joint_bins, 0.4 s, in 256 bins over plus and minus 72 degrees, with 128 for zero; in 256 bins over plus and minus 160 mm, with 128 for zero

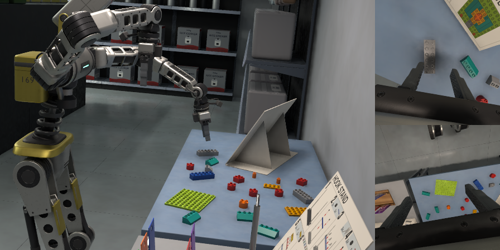R joints 137 46 -106 109 -54 97 -119, 360 -182 417, 0 0 -100, 0 100 0, 110. L joints 94 47 -124 67 -82 51 32, 568 388 95, 23 5 -97, 20 -98 0, 56. Torso joints 465. Base. Camera 581 -1832 675, -4 97 -23, 100 6 7

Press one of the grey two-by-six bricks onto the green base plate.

128 128 128 127 128 128 128 255 122 124 126 118 128 124 142 129 126 128 128 128
